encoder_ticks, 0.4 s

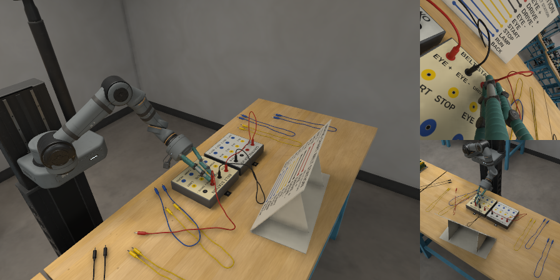R joints 12 -83 53 104 -111 64 44, 590 322 78, 86 0 -50, 50 1 86, 14. Torso joints 761. Base. Camera 1137 -337 832, -52 64 -56, 80 60 -5
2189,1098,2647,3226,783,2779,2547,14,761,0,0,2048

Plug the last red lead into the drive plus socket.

2132,1228,2553,3228,988,2594,2385,0,761,0,0,2048
